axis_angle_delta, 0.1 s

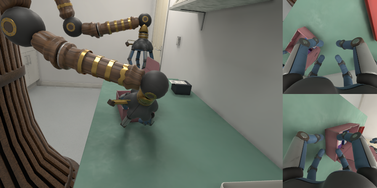R 563 -204 923, -10 70 -71, 63 59 50, 65, tips 0 -42 179, 43 1 179, 2 42 179, -42 0 178. L 628 181 1038, -2 -16 -99, -19 97 -15, 64, tips 0 42 179, 42 0 179, 0 -42 179, -42 0 179. Base. Camera 483 -849 1266, 15 92 -36, 99 -12 9

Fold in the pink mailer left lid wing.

right position: -0.1 0.1 -0.8; rotation: -0.99 0.05 -0.16 1.3; gripper: 5.0; index: -0.9 -0.9 -0.2; middle: -1.1 -0.5 -0.1; ring: 0.0 0.0 0.0
left position: 1.6 -0.5 0.6; rotation: 0.67 -0.18 -0.72 4.2; gripper: 6.4; index: 0.0 0.0 0.0; middle: 0.0 0.0 0.0; ring: 0.1 0.1 0.0
base: 0.0 0.0 0.0
